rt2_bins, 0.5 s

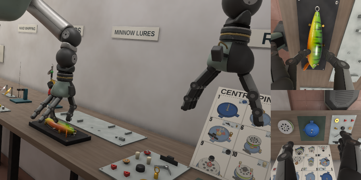R 375 -454 238, 0 0 -100, 0 100 0, 126, tips 0 -75 145, 23 74 147, 0 74 147, -23 74 147. L 429 138 62, 1 0 -100, 100 -8 1, 35, tips 0 31 148, 23 -103 129, 0 -22 148, -23 -100 131. Base. Camera -149 -572 324, 82 55 -13, 56 -82 13

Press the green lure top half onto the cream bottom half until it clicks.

0 128 128 128 128 128 128 0 128 128 128 128 128 128 128 128 128 128 128 128 114 127 189 128 128 128 200 128 114 125 128 128 128 128 147 125 128 128 128 128 128 128
